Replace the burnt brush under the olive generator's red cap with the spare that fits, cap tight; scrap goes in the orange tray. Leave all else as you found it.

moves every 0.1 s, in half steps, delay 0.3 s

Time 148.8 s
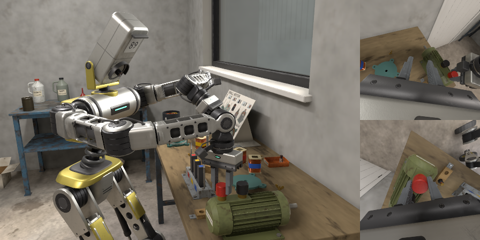C514 R528611462500600500428500569035e457563450 L543574507570563466456500410034e523545595

R502500499500612500500
R502502499500612500500
R502502499500610500500
R502502499500610500500
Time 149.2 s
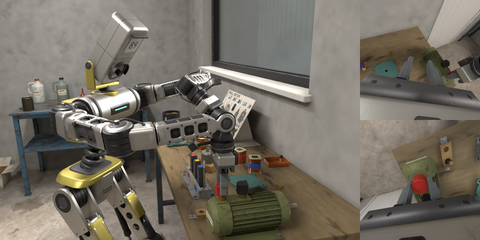C514 R527611462499600500501500600035e457563450 L543574507570563466456500410034e523545595

R502502499500612500500
R502502499500612500500
R502502499500612500500
R502502499500610500500
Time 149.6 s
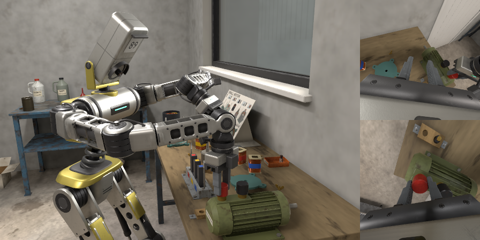C514 R528611462499600500574500567035e457564450 L543574507570563466456500410034e523545595

R502502499500610500500
R502502499500612500500
R502502499500612500500
R502502499500610500500
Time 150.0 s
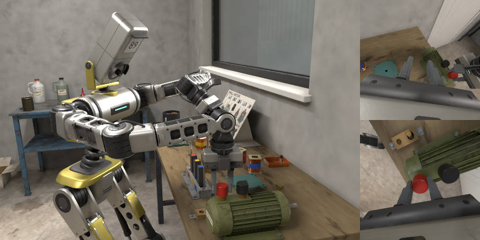C514 R528611462500600500600500492035e457565450 L543574507570563466456500410034e523545595

R502502499500604500500
R502502499500566500500
R500502500500524500500
hold
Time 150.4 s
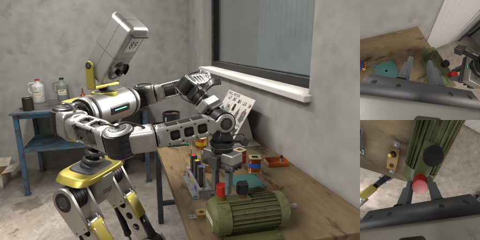C514 R528611462500600500562500422035e457565450 L543574507570563466456500410034e523545595

hold
R500502500500500500511
hold
hold
hold
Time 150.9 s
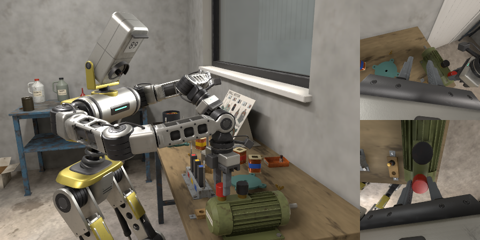C514 R528611462500600500546500411035e457566450 L543574507570563466456500410034e523545595

R500500500500492500500
R502500499500454500500
R502498499500414500500
R500498500500394500500
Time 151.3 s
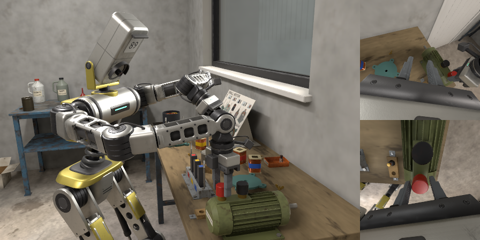C514 R528612462500600500546500411046e457566450 L543574507570563466456500410034e523545595

R500500500500390500500
R500500500500388500500
R500500500500388500500
R498500501499388498500
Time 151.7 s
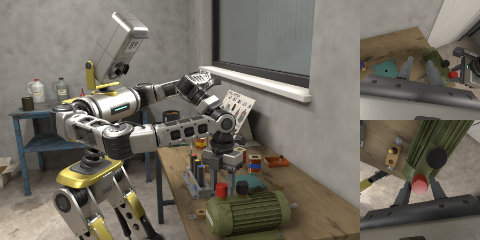C514 R528611462500600500584500446046e457565450 L543574507570563466456500410034e523545595

R500500500500388500500
R500500500500390500500
R500500500500390500500
R500500500500390500500
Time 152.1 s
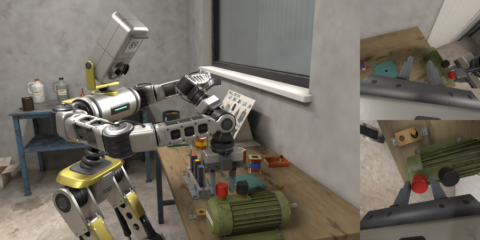C514 R528611462500600500597500526046e457564450 L543574507570563466456500410034e523545595

R500498500500388500500
R500500500500388500500
R500500500500390500500
R500500500500390500500
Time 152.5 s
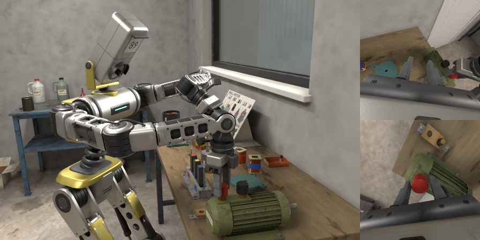C514 R528611462500600500548500588046e457564450 L543574507570563466456500410034e523545595

R500500500502388499500
R500500500502388499500
R500500500500390500500
R500500500500390500500
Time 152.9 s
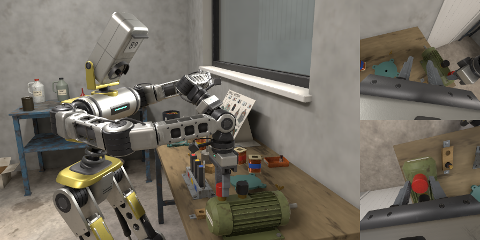C514 R528611462499600500468500595046e457563450 L543574507570563466456500410034e523545595

R500500500500388500500
R499500498500388500500
R500500500500396500500
R500500500500436500500
